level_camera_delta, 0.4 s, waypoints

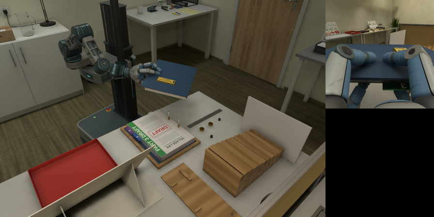R -26 609 1135, 97 -4 -25, -15 71 -69, 33, tips 0 -22 153, 21 0 153, 0 30 154, -30 0 155. Base. Camera 1597, 0 59 81, 100 1 0

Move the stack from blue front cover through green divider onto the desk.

R500497501499500497485t501516490i460501460m508463479r533502482 B482500492
